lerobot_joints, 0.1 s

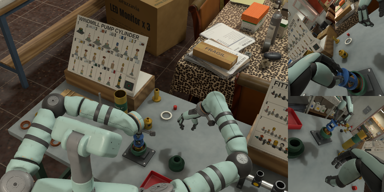R joints 68 78 -44 82 149 -94 -34, 547 -330 111, 0 0 -100, 17 99 0, 31, tips 13 18 105, 20 61 106, 5 61 106. L joints 123 21 -84 97 105 -105 139, 467 -121 142, 0 0 -100, -100 -3 0, 7, tips 13 -29 104, 20 -47 105, 5 -50 105. Torso joints 166. Base. Camera -414 -245 1214, 72 8 -69, 10 -100 -1
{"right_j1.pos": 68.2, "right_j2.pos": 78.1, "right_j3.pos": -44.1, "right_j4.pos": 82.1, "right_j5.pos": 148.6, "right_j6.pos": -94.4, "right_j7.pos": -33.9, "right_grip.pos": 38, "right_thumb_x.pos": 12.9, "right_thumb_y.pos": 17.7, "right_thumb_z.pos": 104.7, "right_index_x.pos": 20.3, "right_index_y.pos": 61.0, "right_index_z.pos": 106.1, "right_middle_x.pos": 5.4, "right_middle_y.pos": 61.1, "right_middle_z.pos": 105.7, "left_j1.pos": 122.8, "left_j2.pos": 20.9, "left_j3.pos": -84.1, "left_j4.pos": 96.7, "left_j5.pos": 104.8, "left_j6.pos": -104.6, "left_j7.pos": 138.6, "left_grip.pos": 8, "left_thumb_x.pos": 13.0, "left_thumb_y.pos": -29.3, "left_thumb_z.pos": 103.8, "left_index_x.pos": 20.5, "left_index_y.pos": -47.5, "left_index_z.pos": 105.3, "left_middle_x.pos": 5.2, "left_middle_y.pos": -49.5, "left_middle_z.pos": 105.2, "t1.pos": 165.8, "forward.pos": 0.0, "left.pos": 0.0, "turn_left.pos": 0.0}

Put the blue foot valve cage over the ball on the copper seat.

{"right_j1.pos": 68.2, "right_j2.pos": 78.1, "right_j3.pos": -44.1, "right_j4.pos": 82.1, "right_j5.pos": 148.6, "right_j6.pos": -94.4, "right_j7.pos": -33.9, "right_grip.pos": 39, "right_thumb_x.pos": 12.6, "right_thumb_y.pos": 17.6, "right_thumb_z.pos": 104.7, "right_index_x.pos": 20.3, "right_index_y.pos": 61.0, "right_index_z.pos": 106.0, "right_middle_x.pos": 5.4, "right_middle_y.pos": 61.1, "right_middle_z.pos": 105.7, "left_j1.pos": 123.0, "left_j2.pos": 20.9, "left_j3.pos": -84.3, "left_j4.pos": 97.0, "left_j5.pos": 104.5, "left_j6.pos": -104.7, "left_j7.pos": 138.9, "left_grip.pos": 0, "left_thumb_x.pos": 13.9, "left_thumb_y.pos": -41.2, "left_thumb_z.pos": 99.6, "left_index_x.pos": 19.0, "left_index_y.pos": -41.4, "left_index_z.pos": 103.2, "left_middle_x.pos": 5.4, "left_middle_y.pos": -43.4, "left_middle_z.pos": 102.8, "t1.pos": 165.8, "forward.pos": 0.0, "left.pos": 0.1, "turn_left.pos": 0.0}
